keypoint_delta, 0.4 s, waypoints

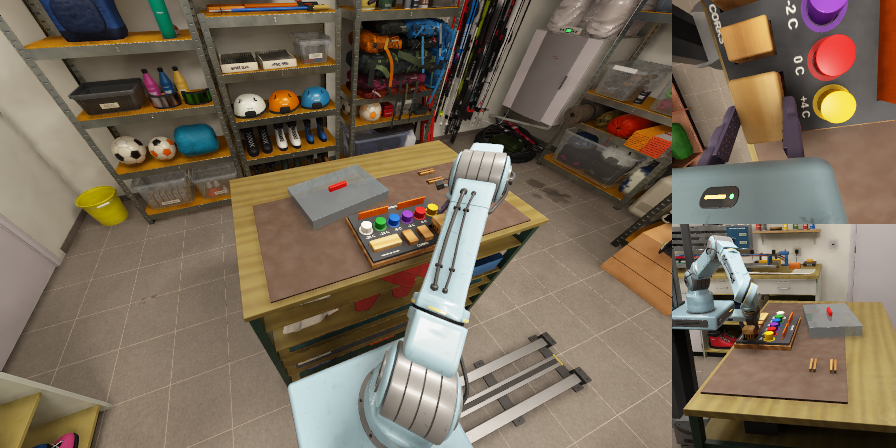R 368 586 633, -47 87 -17, -34 0 94, 49. Base. Camera 671, 0 71 70, 100 0 0

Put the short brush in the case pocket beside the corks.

R499502500498501503501501495 B500500500
